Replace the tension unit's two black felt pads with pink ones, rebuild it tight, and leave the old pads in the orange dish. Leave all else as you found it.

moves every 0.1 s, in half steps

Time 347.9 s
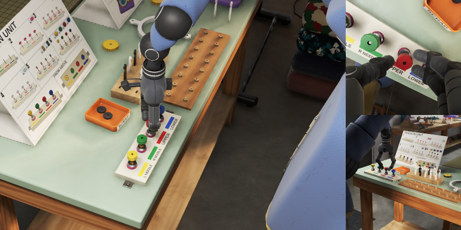C543 R502785543500600500479500598031t500473676i515526678m485526678e570633602

R501496498500404500500
R501498498500436500500e504488482
hold
R501498498500496500500
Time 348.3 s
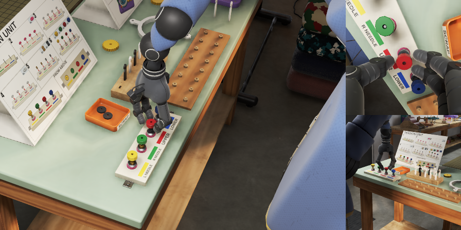C543 R502785543500600500437500578031t500473676i515526678m485526678e571630597

hold
Rt500503500i500497500m500496500
Rt500505500i500495500m500495500
R501496496500502500500m500495500
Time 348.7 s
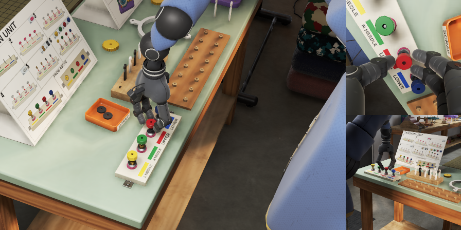C543 R502785543500600500437500578026t500475676i515524678m485523678e571630598

Rt500504500i500495500m500494500
Rt500505500i500495500m500494500
Rt500499500i500500501m500494500
R499498497500502500500t500502499i500499499m500498499
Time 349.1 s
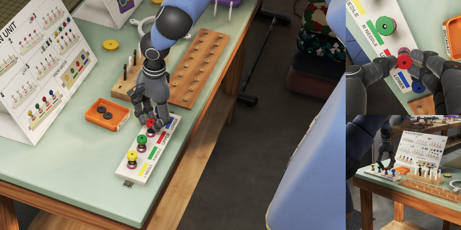C543 R502785543500600500438500578019t500478677i515520678m485518679e572630598

Rt500506498i500496498m500496498
Rt500509497i500494498m500496498
Rt500507498i500496499
R501498496500506500500t500507498i500496499
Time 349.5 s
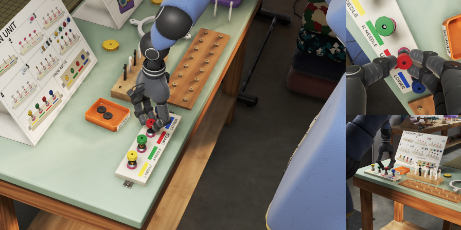C543 R502785543500600500438500579018t500478677i515520678m485518678e572630598

R499498496500538500500m500495498
R499498497500576500500
R499498497500598500500t500507497i500494498m500494498e490524528
R499500497502602501500t500509497m500494498
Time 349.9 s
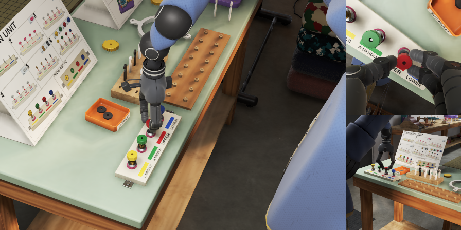C543 R502785543500600499489501599018t500478677i515519678m485518678e571633603

R499498497502602501500i500493498m500493498
R499498497500600500500e489530530
R499498497500602500500
R501498498501602498500t500510496i500494498e489528524
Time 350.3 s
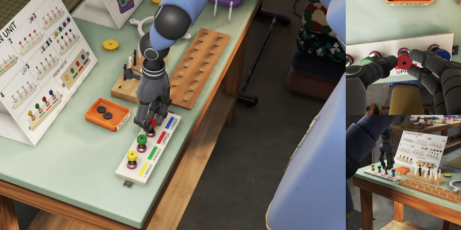C543 R501785542500600500552501585017t500479677i515519678m485517678e569639608

R501500498501600498500
R500498500500600500500
R500498500502602501500e491528524
R501500498502602501500
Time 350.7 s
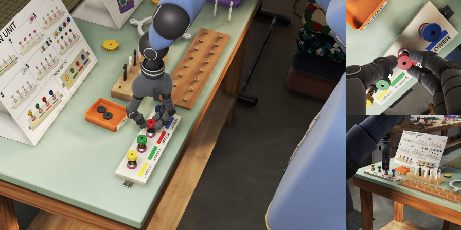C543 R501785543500600500598500519017t500479676i515519678m485517678e567644614

R501498498501600498500e491526520
R503498499500602500500
R503498499500602500500e493526521
R503498499500602500500
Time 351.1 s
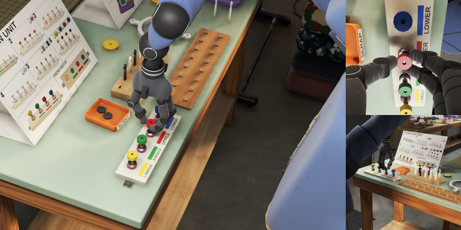C543 R501785543500600499585500447017t500479676i515519678m485517678e566650618

R503498499501602498500
R503500499501600498500e490528516
R503498497502600501500
R503498497502602501500
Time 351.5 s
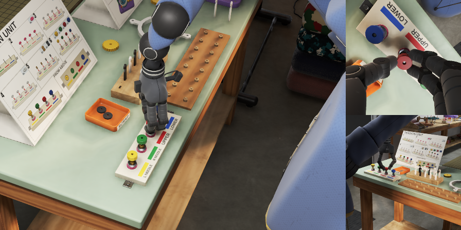C543 R501785543499600500526500403017t500479676i515519678m485517678e564655622

R503500497500600500500e492528516
R503498497500596500500
R503498497501598498500e493524513
R501500496501598498500
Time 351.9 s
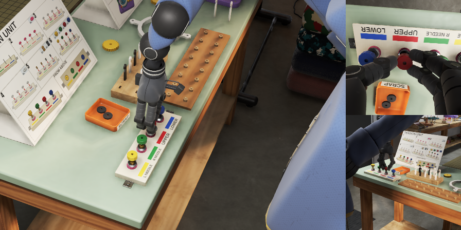C543 R502785543500600500456500410017t500479676i515519678m485517678e563660625

R501498496500596500500e492524512
R501498496500596500500
R501500496500598500500e492526512
R501498496500596500500
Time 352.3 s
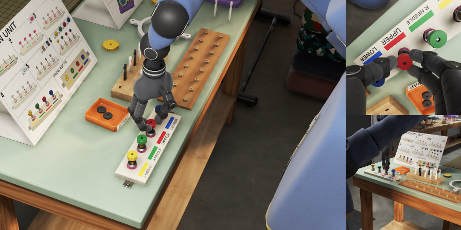C543 R502785543500600500408500461016t500479676i515519678m485517678e562665628

R501498496500592500500
R499500496500560500500e494516504
R499498496500526500500
hold
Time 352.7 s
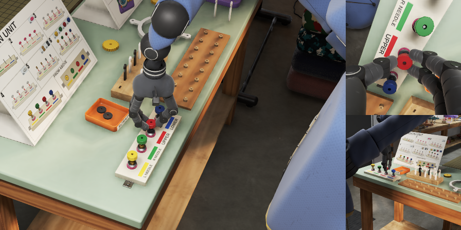C543 R502785543500600500400500497016t500479676i515519678m485517678e561668629

hold
Rt500507498i500496499m500495498
R501498498501498498500t500503499i500498499m500498499
Rt500499500i500501500m500501500
R501496498500492500500t500498500i500502500m500502500
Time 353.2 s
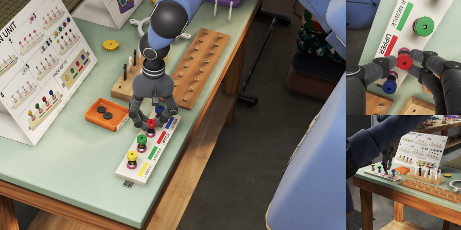C543 R502785543500600500400500495019t500478676i515520678m485518678e561668629

R501496498500460500500t500497500i500503500m500503500
R501496498500424500500t500496500i500504500m500504500e505484493
R499498497500406500500i500504500m500507500
R499498497500402500500e506480489
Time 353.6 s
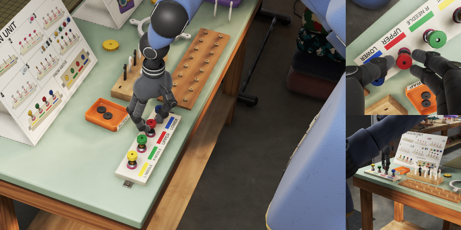C543 R502785543500600500417500444028t500474677i515524678m485524678e561665628

R501498498500404500500i500502500
R499498497499404502500m500501500e508480490
R499498497499404502500
R499498497500402500500
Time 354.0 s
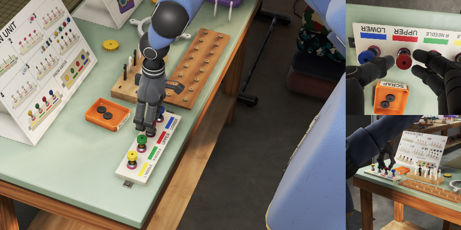C543 R502785543500600500474500403030t500473676i515525678m485526678e563660625

R499498497500402500500e505478487
R499496496500400500500
R501496496500400500500
R499498497500400500500e507478486
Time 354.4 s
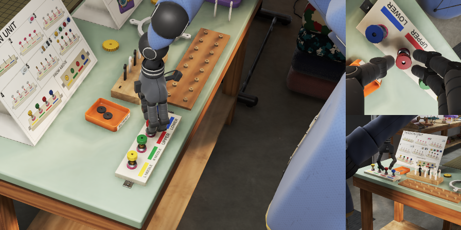C543 R501785543500600500546499411030t500473676i515525678m485526678e564655622

R499498497499398502500
R499498496499400502500e506476483
R501498496500398500500
R501498496500400500500e505476480
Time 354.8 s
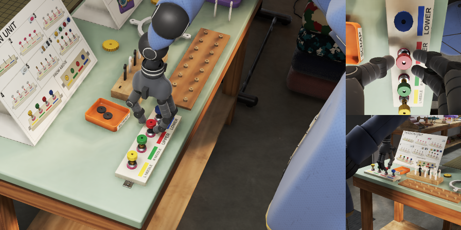C543 R501785543500600500590500457030t500473676i515525678m485526678e565649618

R499498496500400500500
R501496498500400500500
R501498496500400500500e507478481
R501498496499398502500
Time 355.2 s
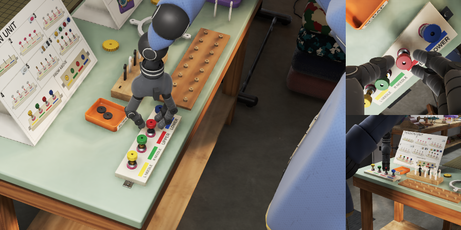C543 R501785543500600500592500538030t500473676i515525678m485526678e567644613

R502498494499400502500e508474477
R501498496500400500500
R503498499500400500500
R503498499500398500500e508478477
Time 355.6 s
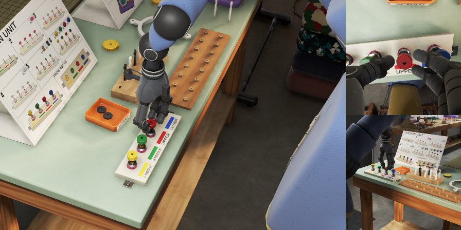C543 R501785543500600500543500590030t500473676i515525678m485526678e568639608

R503496499500400500500
R501496496500400500500e508476473
R501498496500400500500
R503498499500400500500e507480475
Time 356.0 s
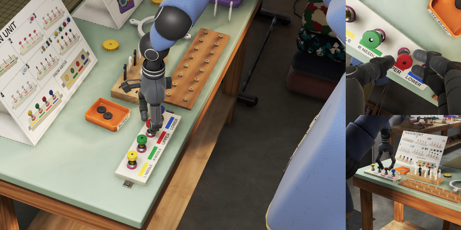C543 R502785543500600500470500596030t500473676i515525678m485526678e570633602

R503498499498404499500
R501498498498436499500
R501498498500474500500
hold
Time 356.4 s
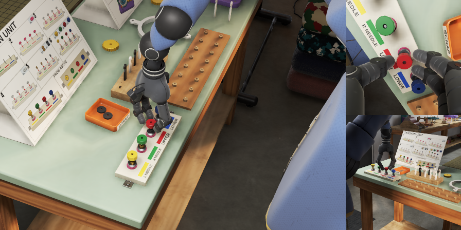C543 R502785543500600500437500577030t500473676i515525678m485526678e571630599

hold
R499498497t500503500i500497500m500496500
R499498497500502500500t500505500i500496500m500495500e497500497
R499500497i500496500m500495500
Rt500505500i500496500m500495500
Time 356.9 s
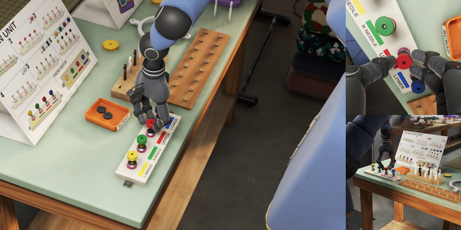C543 R502785543500600500437500578023t500477677i515522678m485522678e571630598

R501500496500502500500t500499500i500496500m500495500
Ri500496500m500495500
Rt500502499i500499500m500499499
Rt500507498i500498499m500497498
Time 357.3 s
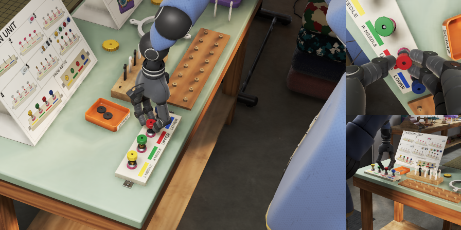C543 R502785543500600500438500578021t500476677i515519678m485519679e571630598

R501498496500502500500t500510497i500495498m500494497
R501498498500508500500t500511496i500493497m500492497
R499498497500542500500t500510497
R499498497502580501500
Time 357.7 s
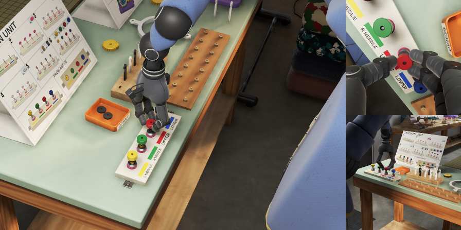C543 R502785543500600500442501582018t500479676i515519677m485518678e571631600

R499498497502600501500e490526528
R499498497500602500500
R499498497500602500500e490526528
R499498497500602500500
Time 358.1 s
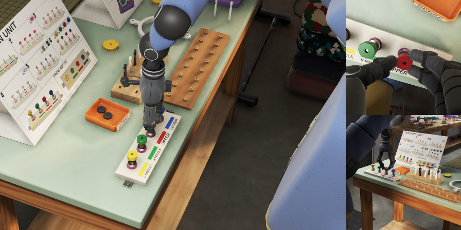C543 R501785542500600499519501598018t500479677i515519677m485518678e569637606

R499498497502602501500
R499498497503600499500e490528522
R501498498501602498500
R501498498500602500500e493526525
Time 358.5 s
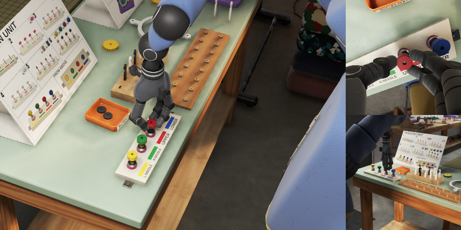C543 R501785543500600500575500566017t500479677i515519677m485518678e567642612

R500498500502600501500
R501498498503600499500
R501500498501602498500e490530522
R501500498500602500500
